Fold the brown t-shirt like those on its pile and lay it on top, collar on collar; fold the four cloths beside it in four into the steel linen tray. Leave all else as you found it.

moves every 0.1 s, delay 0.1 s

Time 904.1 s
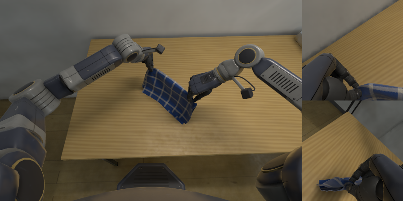C560 R539630325500600500400500491000t515547623i516561625m506545562r490543556l478542551e613580271 L495630369524597496485500401000t516466625i517452625m506455563r490457556l478458551e412592303 E500560

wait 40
R502500501 L502499501
R505500504 L505499504
R508500507e500496504 L508500508
R511501510 L511501510
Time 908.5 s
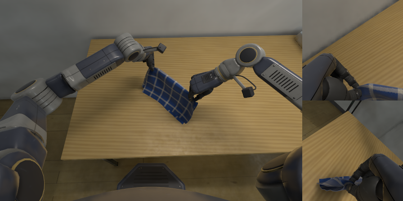C560 R541630327500600500400500491000t515547623i516561625m506545562r490543556l478542551e613579271 L498630371524597496485500401000t516466625i517452625m506455563r490457556l478458551e414591305 E500560

R513503511 L512502511
R513503511 L513503512
R513504511 L512504512
R512505511 L512505511
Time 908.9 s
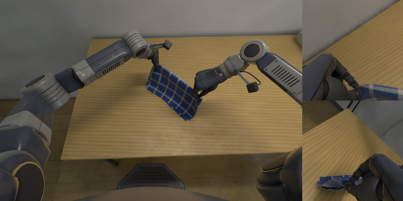C560 R547632332500600500400500490000t515547623i516561625m506545562r490543556l478542551e612579272 L503632377524597496485500401000t516466625i517452625m506455563r490457556l478458551e421590308 E500560

R512506511500500501500 L511506510500500500500
R512508510500500502500 L511507510
R511511509500500502500 L511510510499500500500e517494507
R510513509500500503500 L510513509
